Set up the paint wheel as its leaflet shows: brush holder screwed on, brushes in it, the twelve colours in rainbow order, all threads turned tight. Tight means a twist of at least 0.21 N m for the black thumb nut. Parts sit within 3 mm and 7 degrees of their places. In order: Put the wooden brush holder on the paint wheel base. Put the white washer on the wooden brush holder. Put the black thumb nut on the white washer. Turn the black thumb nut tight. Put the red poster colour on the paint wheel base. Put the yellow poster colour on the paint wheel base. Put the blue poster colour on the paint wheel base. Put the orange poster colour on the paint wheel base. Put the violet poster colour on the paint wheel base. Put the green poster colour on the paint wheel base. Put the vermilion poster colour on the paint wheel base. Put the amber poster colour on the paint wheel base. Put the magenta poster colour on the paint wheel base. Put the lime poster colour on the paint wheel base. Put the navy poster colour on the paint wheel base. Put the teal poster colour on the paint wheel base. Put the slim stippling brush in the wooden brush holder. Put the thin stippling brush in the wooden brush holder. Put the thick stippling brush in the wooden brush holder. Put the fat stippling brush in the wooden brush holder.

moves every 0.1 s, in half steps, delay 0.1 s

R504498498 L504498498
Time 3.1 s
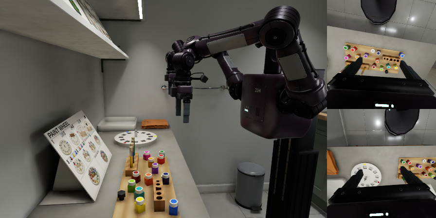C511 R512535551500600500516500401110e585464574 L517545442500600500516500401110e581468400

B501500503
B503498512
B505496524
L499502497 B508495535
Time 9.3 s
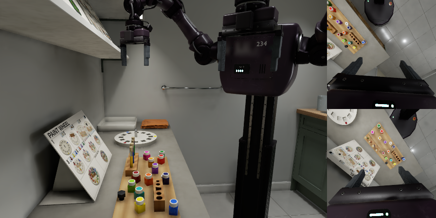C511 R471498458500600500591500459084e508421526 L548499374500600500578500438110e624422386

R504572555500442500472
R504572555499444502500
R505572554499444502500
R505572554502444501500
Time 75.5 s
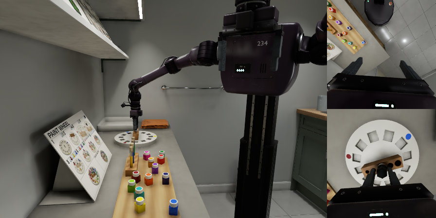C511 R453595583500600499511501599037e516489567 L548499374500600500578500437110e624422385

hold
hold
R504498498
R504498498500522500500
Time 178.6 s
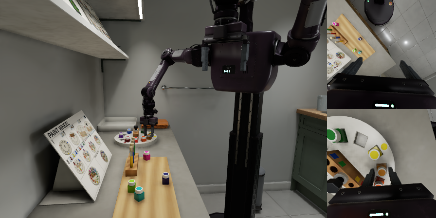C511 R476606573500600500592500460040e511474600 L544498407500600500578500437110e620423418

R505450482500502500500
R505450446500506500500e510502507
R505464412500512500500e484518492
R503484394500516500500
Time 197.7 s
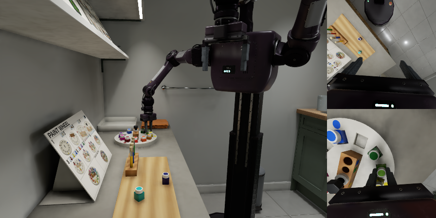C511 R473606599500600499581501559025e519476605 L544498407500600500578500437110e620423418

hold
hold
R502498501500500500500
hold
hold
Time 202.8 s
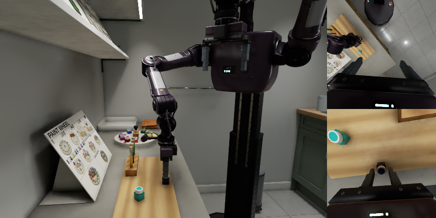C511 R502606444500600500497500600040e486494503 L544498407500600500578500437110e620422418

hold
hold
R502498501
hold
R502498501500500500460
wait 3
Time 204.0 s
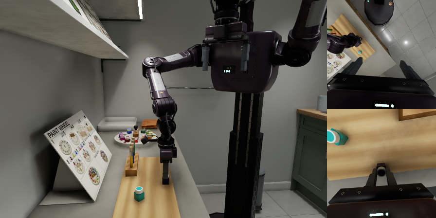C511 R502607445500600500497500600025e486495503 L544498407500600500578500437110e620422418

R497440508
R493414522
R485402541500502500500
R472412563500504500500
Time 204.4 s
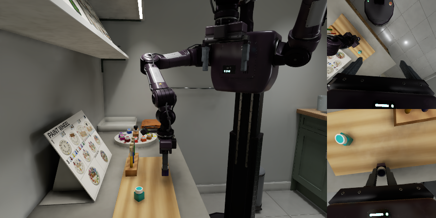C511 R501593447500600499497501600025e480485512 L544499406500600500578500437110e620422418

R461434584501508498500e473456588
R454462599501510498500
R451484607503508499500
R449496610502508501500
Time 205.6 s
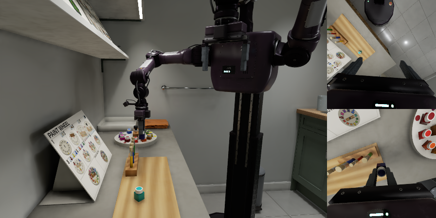C511 R468581515500600499518501598025e490480581 L544498407500600500578500437110e620423418

R451500607502510501500
R449500606500510500500
R448500607500510500500e536506536 Le494502498
R451500607502510501500e530510527
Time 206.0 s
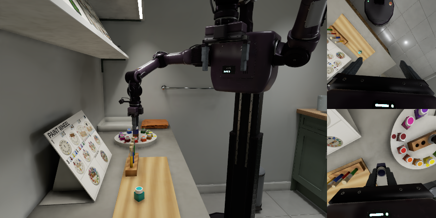C511 R456581539501600500525500597025e499480592 L544498407500600500578500437110e620423418

R452500605501510503500
R451500607499510502500
R450500608500510500500
R450500608502510501500
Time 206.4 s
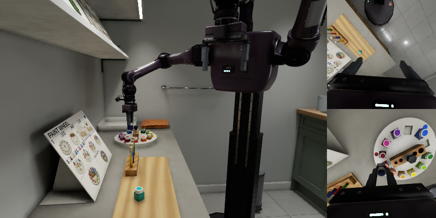C511 R444582563500600499532501595025e503480595 L544498407500600500578500437110e620423418

R450508604502508501500
R453524601502508501500
R458542592502508501500
R466556569501506503500
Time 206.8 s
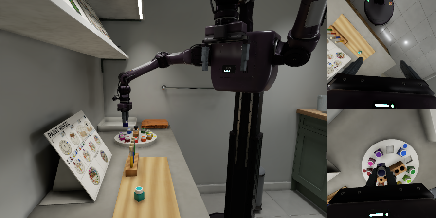C511 R433586586501600500539500592025e497480589 L544498407500600500578500437110e620423418

R478562543501504503500
R493554522
R503540507
R506522499
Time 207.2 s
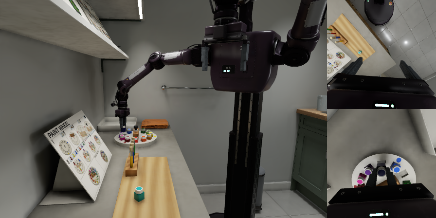C511 R428599594500600500541500591025e489482580 L544499407500600500578500437110e620423418

hold
hold
hold
hold
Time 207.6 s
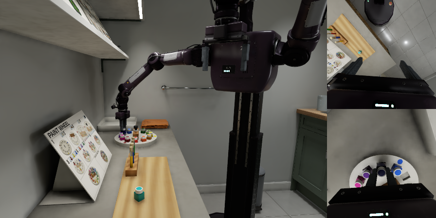C511 R429601594500600500541500591025e489483579 L544498407500600500578500437110e620423418

hold
R506494499
hold
hold
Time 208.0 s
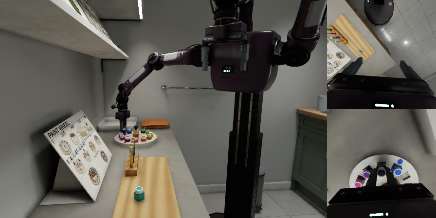C511 R429601594500600500541500591025e489483579 L544498407500600500578500437110e620423418

hold
hold
R506498499
R506500499500502500500
R504504501
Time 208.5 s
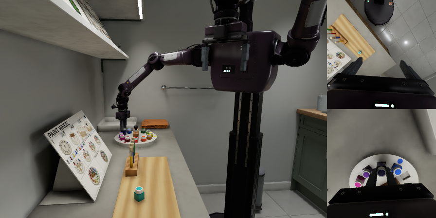C511 R429601594500600500542500591025e489483579 L544498407500600500578500437110e620423418

R504506501
R503506499
R503508499500500500500
R504508501
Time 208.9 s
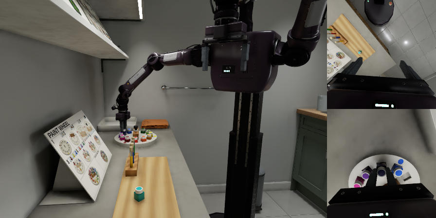C511 R429604594500600500542500591025e488484578 L544498407500600500578500437110e620423418

R503506499
R503506499
R504508498
hold
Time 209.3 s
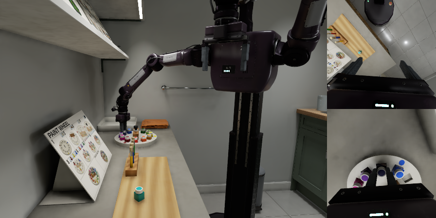C511 R429606594500600500542500591025e487485576 L544498407500600500578500437110e620423418

R503496499
hold
hold
R504496501
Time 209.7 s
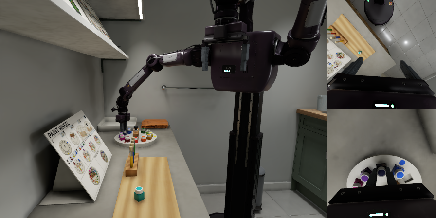C511 R429606594500600500542500591025e487485576 L544498407500600500578500437110e620423418

hold
hold
R503496499500500500515
hold
hold
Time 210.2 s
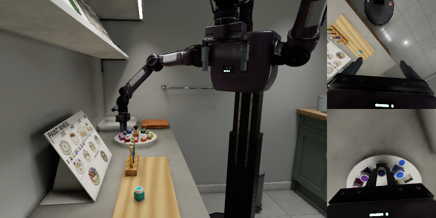C511 R429606594500600500542500591029e487485576 L544498407500600500578500437110e620423418

hold
R504494501
R503472499
R504448491
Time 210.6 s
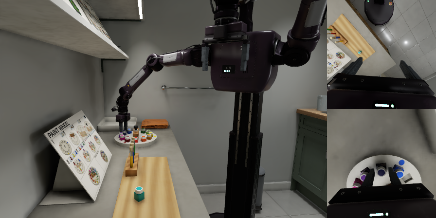C511 R429604594500600500542500591040e488484578 L544498407500600500578500437110e620423418

R514448454500502500500
R524462410
R526478385500504500500
R523490378500506500500
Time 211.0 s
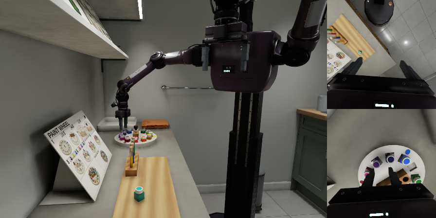C511 R433595577500600500544500590040e493480585 L545498407500600500578500437110e620423418

R521498377500508500500
R520500376500508500500
R517498380498506499500
R516496378498506499500
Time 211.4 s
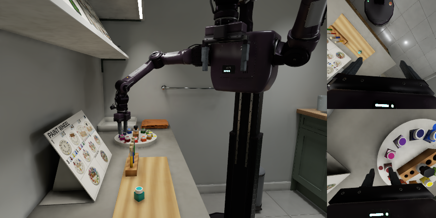C511 R436595550500600500548500588040e489481580 L544499407500600500578500437110e620423418

R513496379500508500500
R510496377500508500500
R507498377500506500500
R505498376500506500500
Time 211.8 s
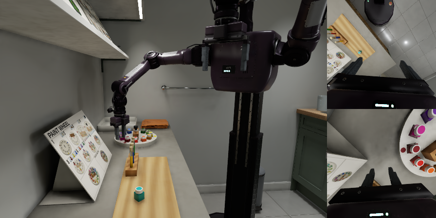C511 R438595522500600500553500585040e482482565 L544498407500600500578500437110e620423418

R503498380500508500500
R504496378500508500500
R506496379500506500500
R509496379500506500500
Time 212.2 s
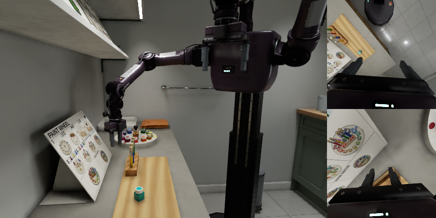C511 R438595495500600500558499582040e477485545 L544498407500600500578500437110e620422418

R511496378499508502500
R517498380499508502500
R525498382500506500500
R534498383500506500500
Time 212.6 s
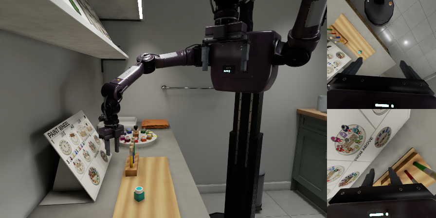C511 R441595468500600500562500578040e478489522 L544498407500600500578500437110e620422418

R545500386499506502500
R555502392499508502500
R567500398500508500500
R577502405500506500500
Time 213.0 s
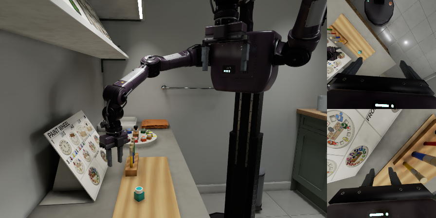C511 R452596443501600500567500574040e487494501 L544498407500600500578500437110e620422418

R585504412499506502500
R587504416499508502500
R581504424500506500500
R571510437500504500500e594520420
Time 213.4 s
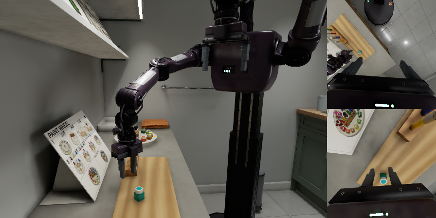C511 R470598424500600500570500571040e500498485 L544498407500600500578500437110e620422418

R551518459e591526435
R530518477
R516510494
hold
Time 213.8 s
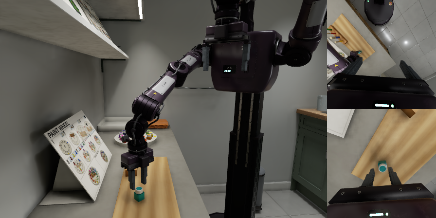C511 R478602416500600500571500570040e515502476 L545498406500600500578500437110e620422418

hold
hold
hold
hold
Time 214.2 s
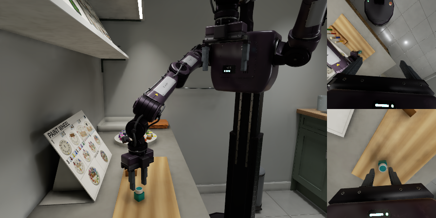C511 R477602416500600500571500570040e515502476 L544498407500600500578500437110e620422418

R507506512
R508516517e496508507
R506522516e499512504
R503518509e513518499
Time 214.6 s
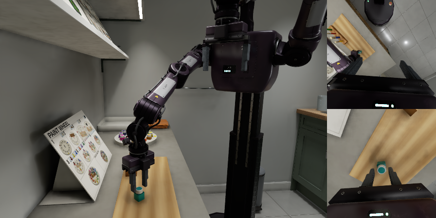C511 R478606417500600500571500570040e515504477 L545498407500600500578500437110e620422418

R506508506
hold
hold
hold
hold
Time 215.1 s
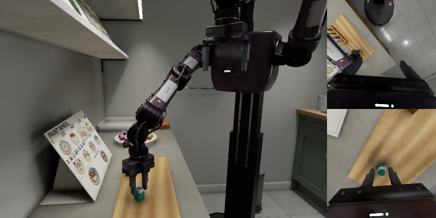C511 R478607417500600500571500570040e516505476 L545498407500600500578500437110e620422418

hold
R504496508500500500460
hold
hold
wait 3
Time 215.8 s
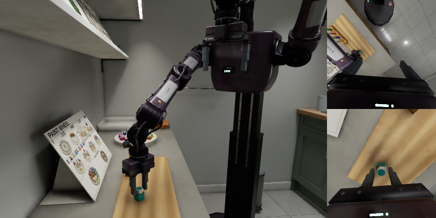C511 R478607417500600500571500570040e516505476 L545498407500600500578500437110e620422418

hold
hold
hold
hold
R503490514499502502500e482490505
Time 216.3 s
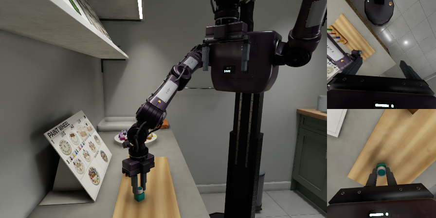C511 R478607417500600500571500570025e516505476 L545498406500600500578500437110e620422418

R504474519e447470518
R507456519500500500500e430456530
R511454531501500498500
R516460552501502498500
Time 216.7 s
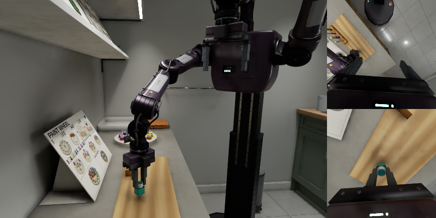C511 R478600421499600500572500570025e501497484 L544499406500600500578500437110e620422418

R518462563501504498500e430490576
R521462569499506497500e440506583
R524468590501508498500
R526474609500510500500
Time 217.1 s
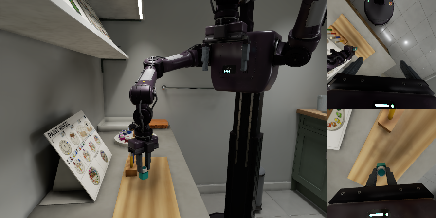C511 R482592437499600500575501566025e485494505 L544498407500600500578500437110e620422418

R528480617501512498500
R527482619501512498500
R524482619501512498500
R521484620501512498500
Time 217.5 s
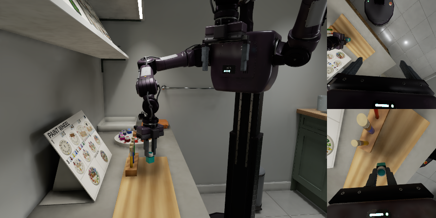C511 R486588463499600499581501558025e477492531 L544498407500600500578500437110e620422418

R517488619501512498500
R510490619501512498500
R507490620501512498500
R502490619501512498500
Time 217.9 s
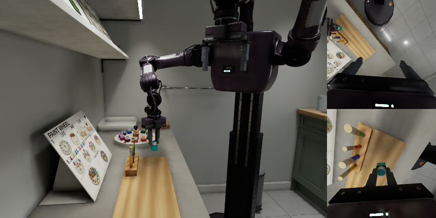C511 R488586489500600500586500550025e479488557 L544498407500600500578500437110e620422418

R498492619500512500500
R495494619500512500500
R493496620500512500500
R491496619501512498500
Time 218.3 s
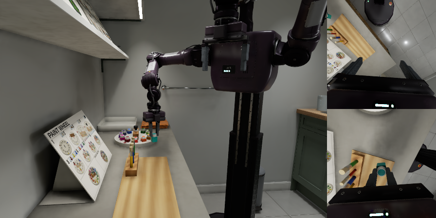C511 R486584516500600499591500542025e490480582 L544498407500600500578500437110e620423418

R488496619501514498500
R485498617500514500500e573460570
R482498618501512503500e574464559
R480498617500512500500
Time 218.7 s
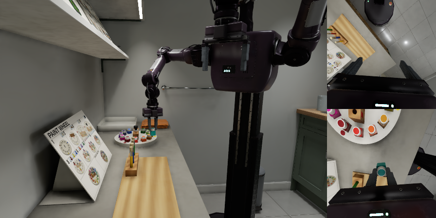C511 R483584542500600500594500533025e507470597 L544498407500600500578500437110e620422418

R478500617500512500500
R473500617502512501500
R471498615502512501500
R470498614500514500500e530488513
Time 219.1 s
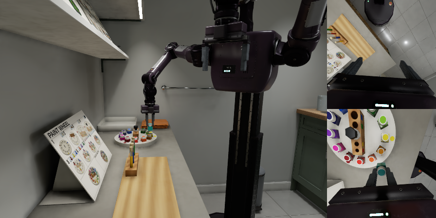C511 R477584568500600500597500524025e518463603 L544498407500600500578500437110e620423418

R464498613500514500500
R454498609499512502500
R443498604502512501500
R434502596502510501500
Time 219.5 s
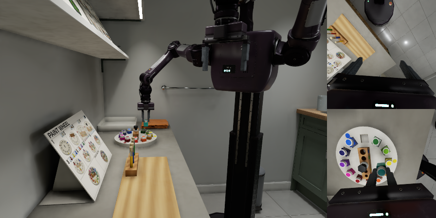C511 R466584593500600500599500514025e519462603 L544498407500600500578500437110e620422418

R426512586502506501500e451532480
R428528572
R451550549
R474562528
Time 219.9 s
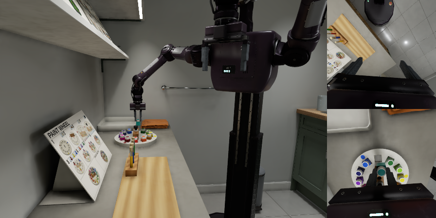C511 R451591609501600500599499511025e507470597 L544498407500600500578500437110e620423418

R491554511
R502538501
R506518499
R503502499
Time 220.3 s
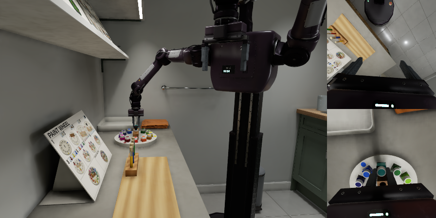C511 R450601610500600500599500511025e501475593 L544498407500600500578500437110e620423418

hold
hold
hold
hold
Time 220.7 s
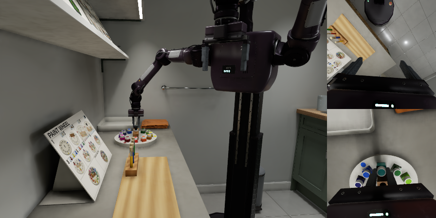C511 R450601610500600500599500511025e501475593 L544498407500600500578500437110e620423418

R504498498498500499500
R506498494
R504500493497502501500
R504506498
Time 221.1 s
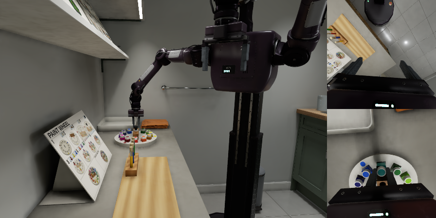C511 R450601609500600499599500511025e501475593 L544498407500600500578500437110e620423418

R503508499500500500500
R503508499
R502508501
R502508501
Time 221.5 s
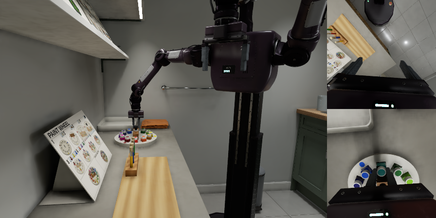C511 R450604609501600499599500511025e500476592 L544498407500600500578500437110e620423418

R503508499
R504508501
R503508499
hold
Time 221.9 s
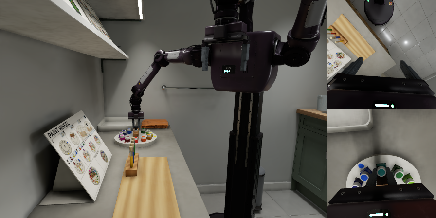C511 R450606609501600499599500511025e498478590 L544498407500600500578500437110e620423418

R503498499
hold
hold
hold
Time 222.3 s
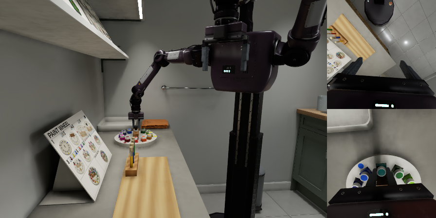C511 R450606609500600499599500511025e498478590 L544498407500600500578500437110e620423418

hold
hold
R503498499500500500512
hold
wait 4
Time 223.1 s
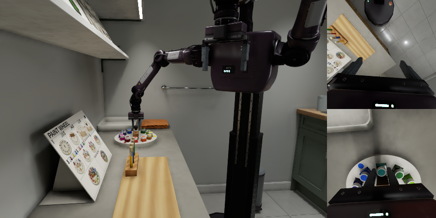C511 R450606609501600499599499511037e498478590 L544498407500600500578500437110e620423418

R503494499
R504472498
R506444492502500501500e528466523
R507418471
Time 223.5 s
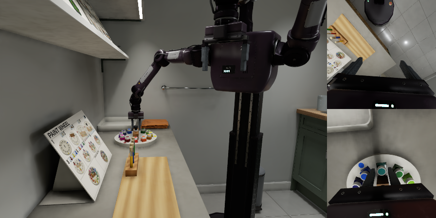C511 R450602608500600499599500511037e502474594 L544498407500600500578500437110e620423418

R509406446500498500500
R509418417500494500500
R512442395500490500500
R512468381498488499500
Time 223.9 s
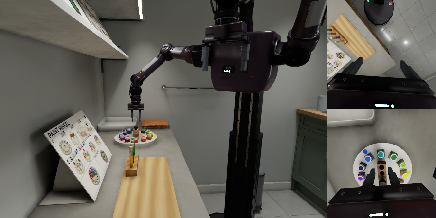C511 R451584594499600500599501514037e510465599 L545498407500600500578500437110e620423418

R512484376498488499500
R514492375500488500500
R515492376500488500500
R515490376500488500500
